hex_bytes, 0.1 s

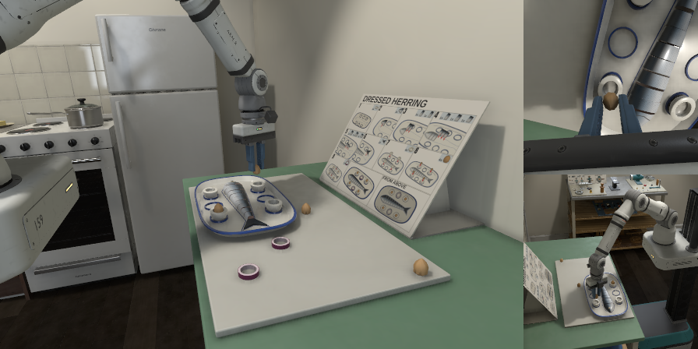R -26 236 861, 1 100 1, -80 1 -60, 21. Camera 327, -1 29 96, 100 4 0

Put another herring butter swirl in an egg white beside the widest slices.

7FC7FE86B800800800D23
